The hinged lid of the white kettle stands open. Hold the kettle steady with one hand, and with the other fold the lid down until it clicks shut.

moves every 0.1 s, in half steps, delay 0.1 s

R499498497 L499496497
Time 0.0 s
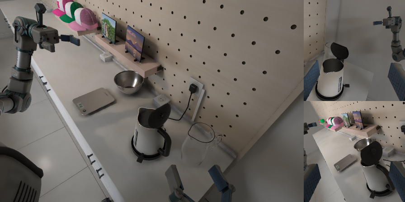C544 R525577284475507597591536521096e513644206 L428568387587507452454482413096e357631378

R500506504499500497500 L511500490505500503500
R502518514498498495495 L532506479514500509492
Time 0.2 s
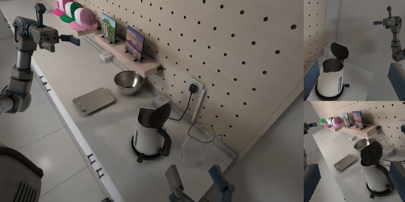C544 R525578285475508597591535520096e512644206 L429569386587509452454483413096e357631379

R504534524496498494500 L555510466521502516500
R505550531495498491491 L575512453529502523484
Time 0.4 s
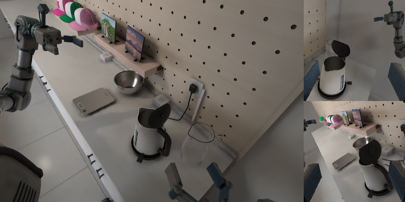C544 R525580287475509596592534521091e512645206 L433570384587515452454486412093e357630379

R507562536494498489500 L591516443536500528500
R509568537494498489495 L597520439539500529492e527410555
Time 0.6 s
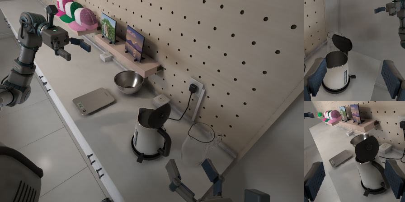C544 R526589292474513596593530521085e509648208 L446572378583533455454494411080e357618387

R510570536494496489500 L595520438539502529500e570424553
R511570534493496488500 L594518440538502527500e608440544
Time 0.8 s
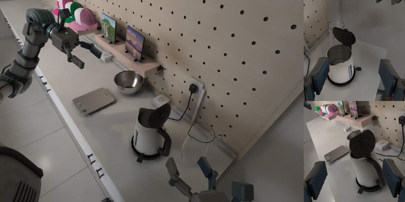C544 R527595296473515595594527522081e508649208 L454575373579546459454500411072e359613390

R510570531493498486495 L594518440538500527492e631446532
R508572530493498486500 L598518438540500528500e650442519
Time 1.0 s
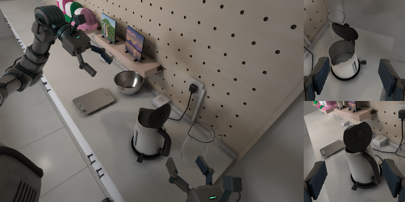C544 R528603300473518594595523523078e505651209 L464577367573559465452507412070e371606395

R508576530493498486495 L599518436541500530491e662438503
R508574530493496486500 L599520436541502530500e661432482
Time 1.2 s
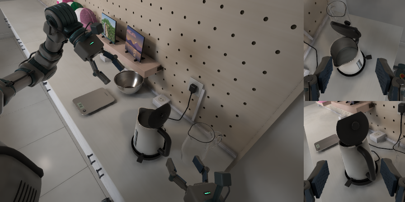C544 R529611304473522594595518524073e503652210 L475580361565572475451514414062e387600398

R507574532493496488495 L602522433541502530491e638412474
R506576534493498488500 L601524435542502528500e619386463
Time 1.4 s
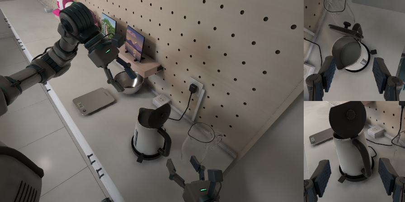C544 R530620308472525593596514525068e501654211 L487582354555582485447521418053e404593396

R502576534493498486500 L597528439542502528500e611384446
R499574535493498486500 L596532441542502528500e612392426
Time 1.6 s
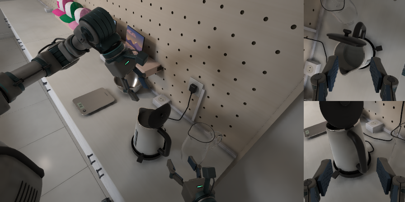C544 R531631313473530591596509526065e498656213 L501587346542591502442528423048e424574389

R501568536493498488500 L589538451540500528500e604416414
R498558537493498488500 L577542463535500523500e592446413
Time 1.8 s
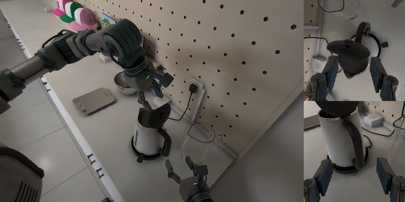C544 R531637316473532591596506527065e498656214 L509590342534593512439531427048e430569385

R494546532494498489500 L557544478529502518500e567466428
R492530527 L529540496523502513500e537478453
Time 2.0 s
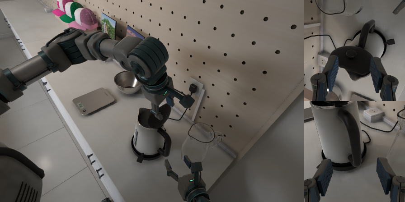C544 R532644320473535590596502528065e497657216 L517596338524594524436534431048e440562375

R492514518497500496500 L506528505514502509500
R493502510 L497512505
